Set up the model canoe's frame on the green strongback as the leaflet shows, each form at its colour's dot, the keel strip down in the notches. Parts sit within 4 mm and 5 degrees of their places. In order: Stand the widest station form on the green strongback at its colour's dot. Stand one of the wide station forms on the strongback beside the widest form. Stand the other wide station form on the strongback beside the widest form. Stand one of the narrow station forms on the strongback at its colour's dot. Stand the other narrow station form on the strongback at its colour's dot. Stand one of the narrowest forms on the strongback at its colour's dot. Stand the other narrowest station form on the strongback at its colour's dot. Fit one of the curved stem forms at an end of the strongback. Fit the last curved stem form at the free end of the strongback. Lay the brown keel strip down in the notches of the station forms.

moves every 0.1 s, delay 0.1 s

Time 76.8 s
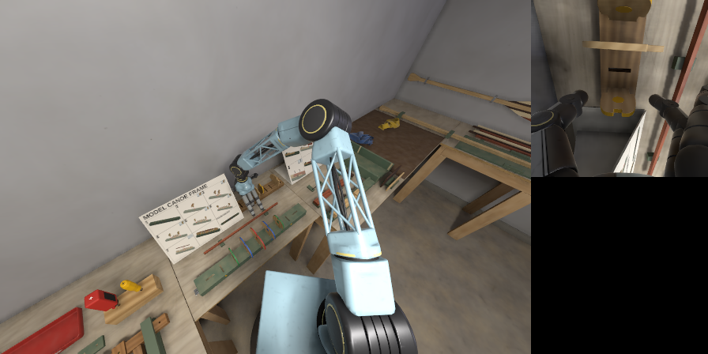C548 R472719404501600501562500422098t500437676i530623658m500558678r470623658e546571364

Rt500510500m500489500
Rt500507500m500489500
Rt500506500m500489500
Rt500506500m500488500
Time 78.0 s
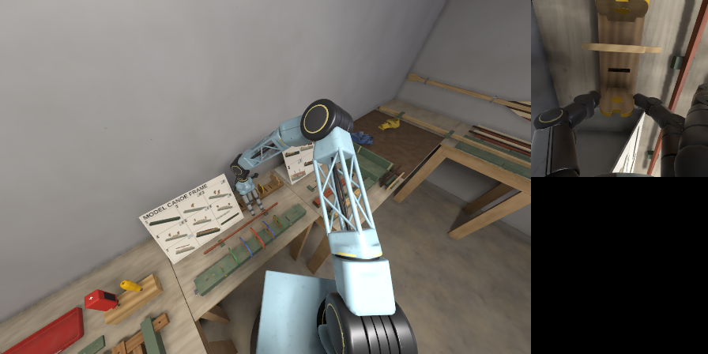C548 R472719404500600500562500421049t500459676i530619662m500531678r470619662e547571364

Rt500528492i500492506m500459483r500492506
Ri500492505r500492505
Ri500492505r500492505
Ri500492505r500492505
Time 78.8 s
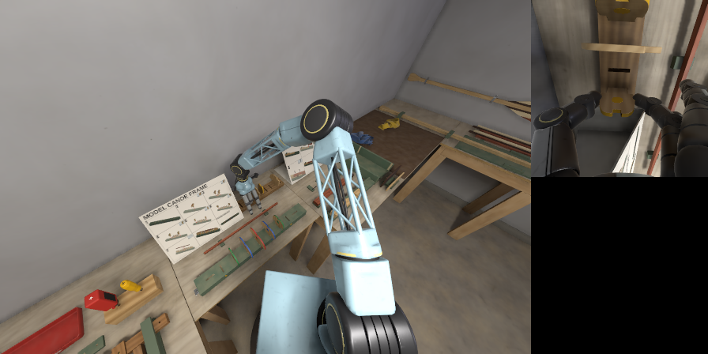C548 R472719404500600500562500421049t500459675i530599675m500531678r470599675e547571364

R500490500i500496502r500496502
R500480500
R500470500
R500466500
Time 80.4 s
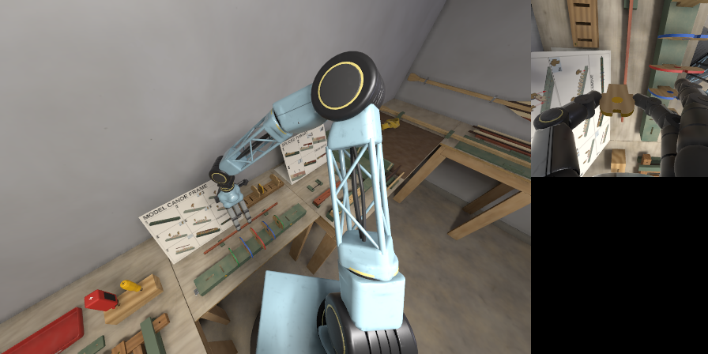C548 R463687361500600501561500421049t500459675i530595677m500531678r470595677e544538340

R487500443
R487500443
R487500443
R487500444
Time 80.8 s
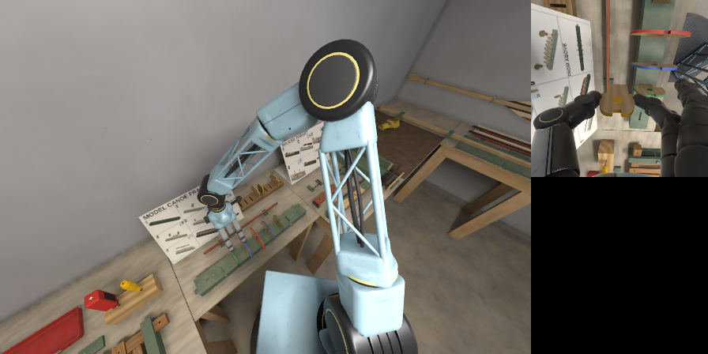C548 R456687335500600501561501421049t500459675i530595677m500531678r470595677e533531329

R487502444
R488505446
R490515453
R492526464
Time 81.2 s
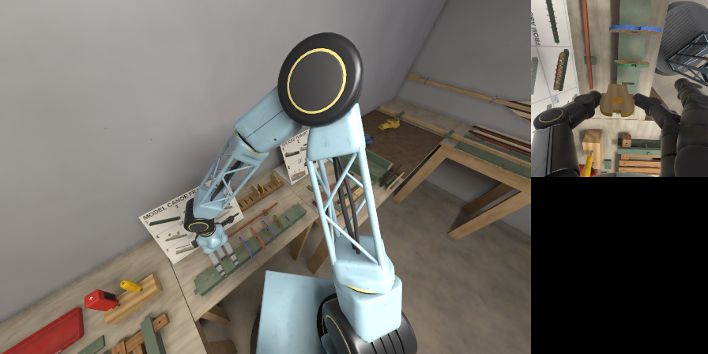C548 R451689314500600501561501421049t500459675i530595677m500531678r470595677e522529322

R495535478
R498537488
R500532495
R501525499500500500500
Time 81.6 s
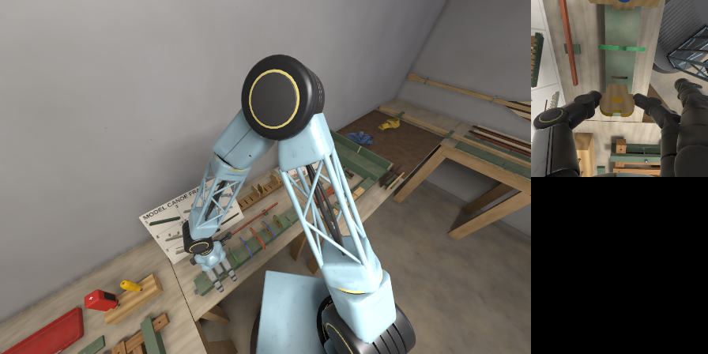C548 R450704307500600500562500421049t500459675i530595677m500531678r470595677e509536323

R501514500
hold
hold
R500499500
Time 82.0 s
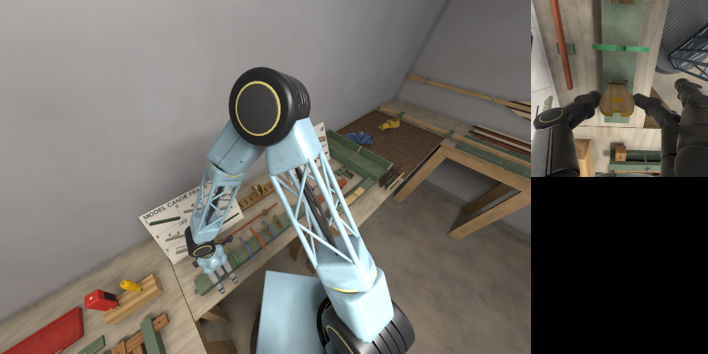C548 R450707307501600500561500421049t500459675i530595677m500531678r470595677e505538324

hold
R501501501
R504502501
R505503501
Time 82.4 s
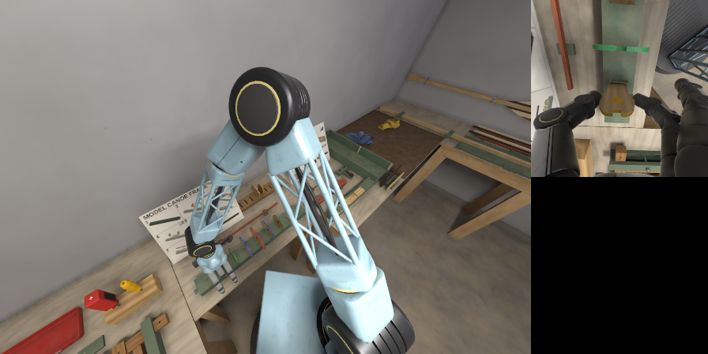C548 R451708307500600500562500421049t500459675i530595677m500531678r470595677e505538324

R504503501
R502504500
R501505500
R500506500
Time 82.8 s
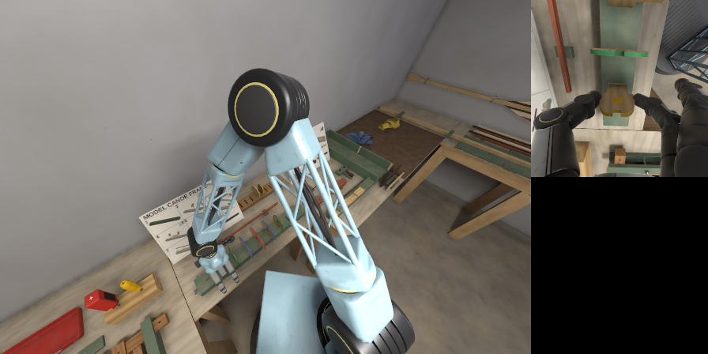C548 R452710307500600500562500421049t500459675i530595677m500531678r470595677e504539324

R500505500
R501505500
R501505500
R501506500
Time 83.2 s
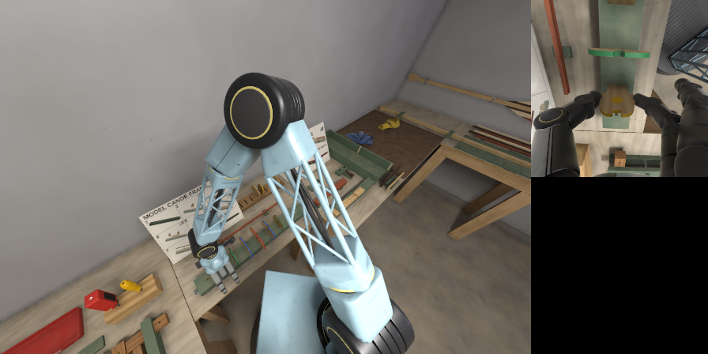C548 R452712308500600500562500421049t500459675i530595677m500531678r470595677e503540324

R500505500
R500505499
R500505499
R501506500
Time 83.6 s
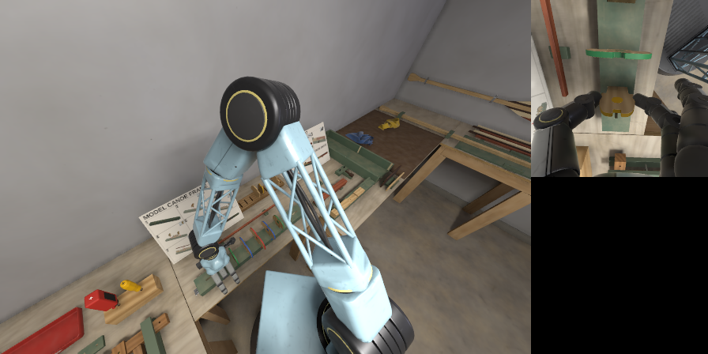C548 R452714307500600500562500421049t500459675i530595677m500531678r470595677e501541324

R501505500
R501503500
R501500500
hold
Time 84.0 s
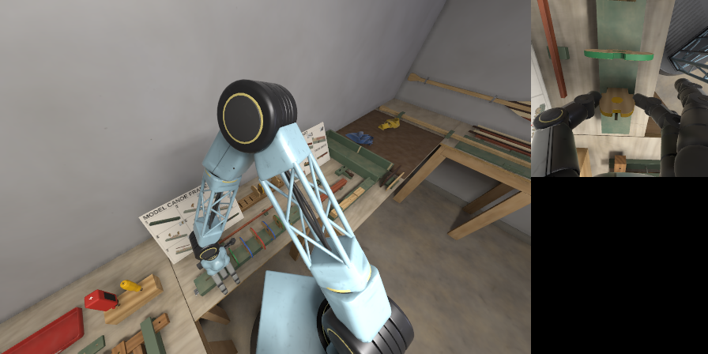C548 R452715308500600500562500421049t500459675i530595677m500531678r470595677e500542325

hold
R500500499
hold
hold
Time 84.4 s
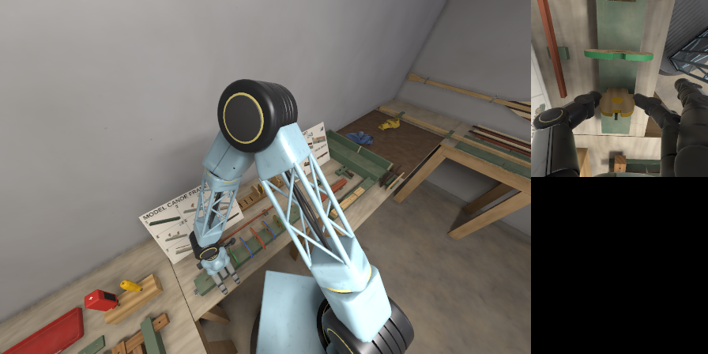C548 R452715308500600500562500421049t500459675i530595677m500531678r470595677e500542325

Rt500522495m500466487
Rt500508499m500486497
Rt500499500m500500501
Rm500501500
hold
Rt500500499m500500499
Rt500498500m500502500
Rt500494500i500509496m500508500r500509496
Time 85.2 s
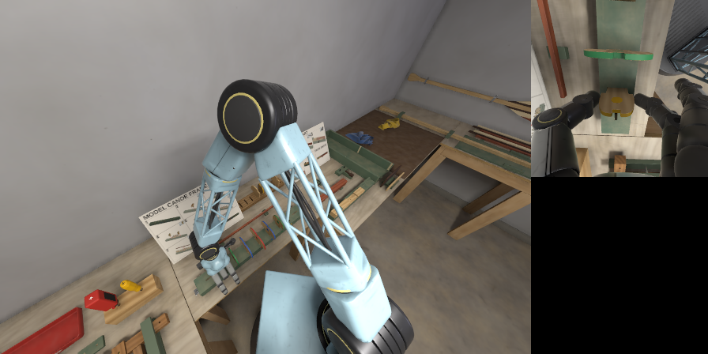C548 R452715307500600500562500421054t500456675i530595677m500533678r470595677e500542325

Rt500490500i500517491m500515500r500517491
Ri500517490m500512500r500517490
Rt500496500i500514491m500506500r500514491
Rt500500501i500511491r500511491
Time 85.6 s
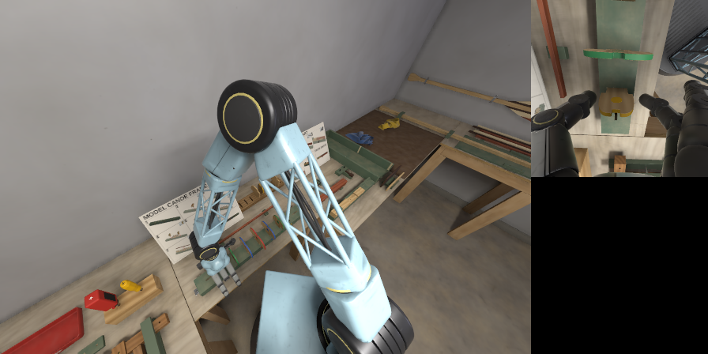C548 R452715307500600500562500421075t500448675i530611668m500546678r470611668e500542325

Rt500502500i500510491r500510491
Rt500503500i500508493r500508493
Rt500503500i500506495r500506495
hold
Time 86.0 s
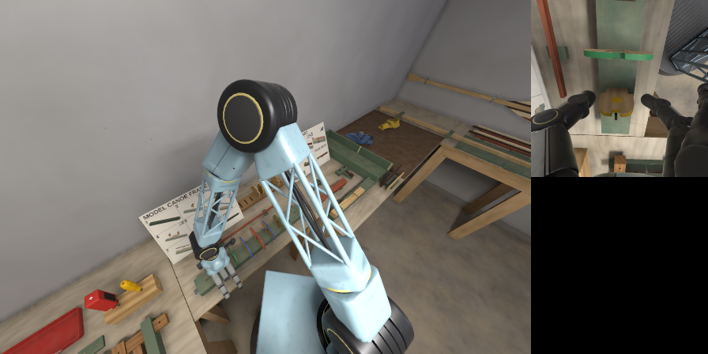C548 R452715307500600500562500421073t500450676i530623658m500546678r470623658e500542325

R500498500
R500488500
R501476501
R502462505
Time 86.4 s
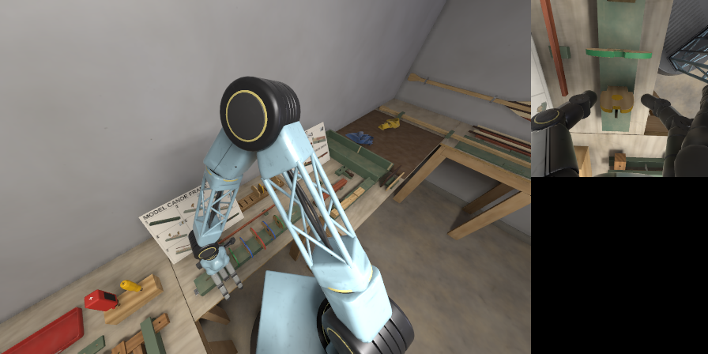C548 R452712307500600500561500421072t500451676i530624657m500546678r470624657e502541324

R505454511
R510459525
R516471540
R519485551
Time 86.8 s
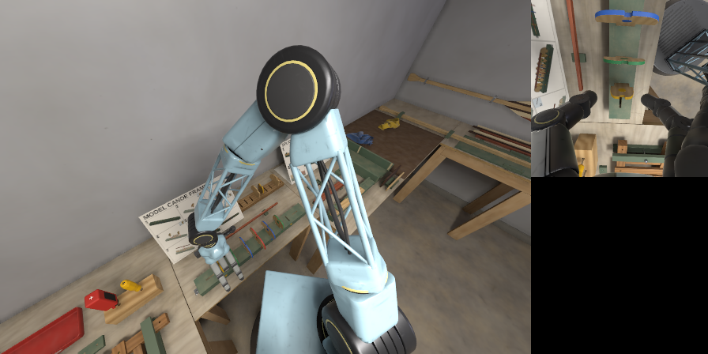C548 R455695317500600501562500421072t500451676i530624657m500546678r470624657e522531325

R521494556
R522499556
R522500556
R522501556
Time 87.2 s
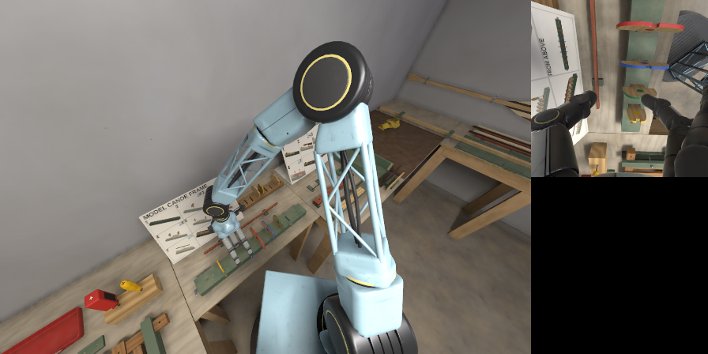C548 R464693339500600500562499421072t500451676i530624657m500546678r470624657e536534333

R521500556
R521500556
R521499555
R522500555
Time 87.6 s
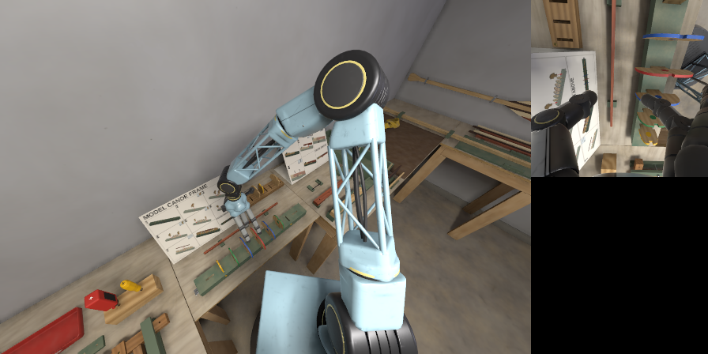C548 R471693359500600499562499421072t500451676i530624657m500546678r470624657e545537339

R522500555
R521500555
R521500555
R521500555
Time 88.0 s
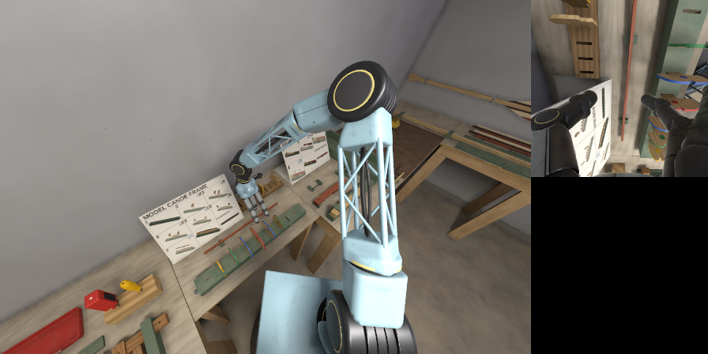C548 R481693385500600499562499421072t500451676i530624657m500546678r470624657e558546348

R522500556
R521500555
R521501554
R519508550
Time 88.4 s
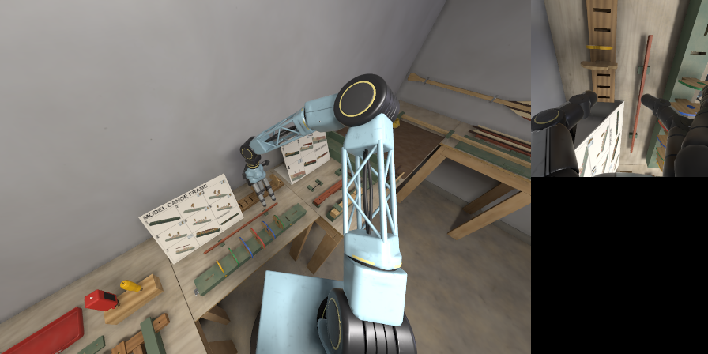C548 R490693407500600499562499421072t500451676i530624657m500546678r470624657e565554354

R517518545
R512529532
R507537519
R503540508
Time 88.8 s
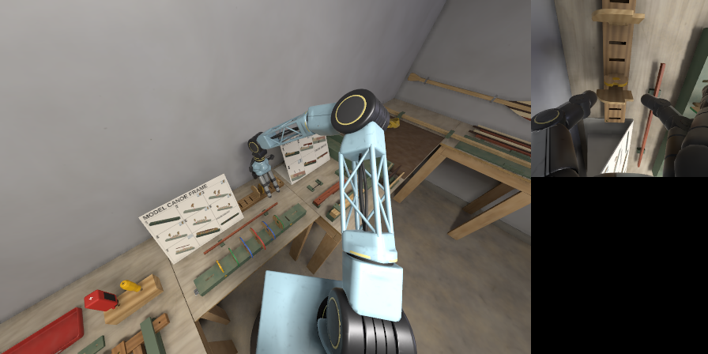C548 R495701421500600499562499421072t500451676i530624657m500546678r470624657e567563360

R501539502
R500534500
R500527499
R500516499
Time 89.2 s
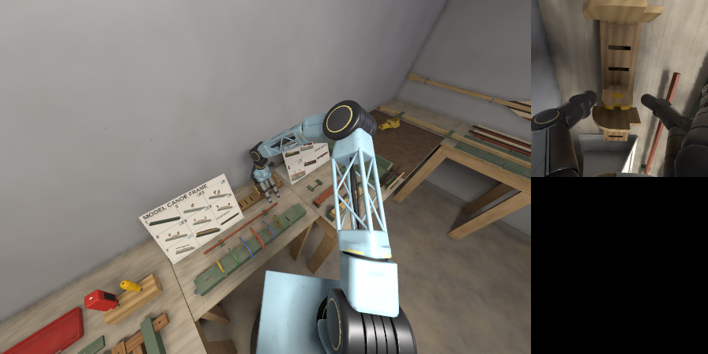C548 R495717422500600499562499421072t500451676i530624657m500546678r470624657e564574366

R500506499
hold
hold
R499500500t500501500m500499500
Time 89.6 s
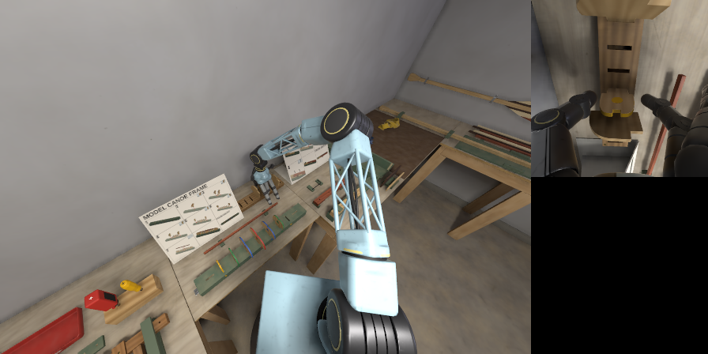C548 R495719422500600500562500421072t500451676i530624657m500546678r470624657e563575366

R499501500t500505500m500495500
Rt500508500m500492500
Rt500511500m500489500
Rt500503500m500499500
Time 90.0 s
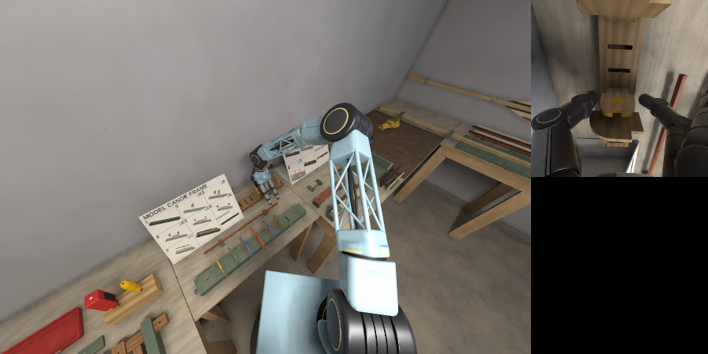C548 R495719422500600500562500421058t500458676i530624657m500539678r470624657e563575367

Rt500507499i500498502m500489498r500498502
Rt500515496i500494505m500477493r500494505
Rt500525493i500493506m500463487r500493506
Rt500526492i500492506m500463486r500492506
